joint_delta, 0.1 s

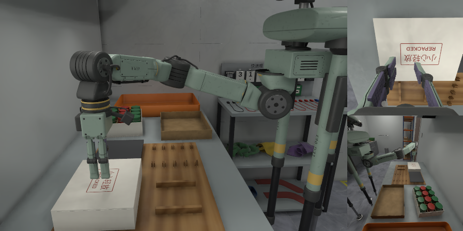R joints 9 107 -88 70 -75 97 -117, 771 277 136, 0 0 -100, -1 -100 0, 40. Torso joints 585. Base. Camera 621 840 440, -5 -95 -30, -100 6 -1

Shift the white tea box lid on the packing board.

R501500500501500500500500 B507528500
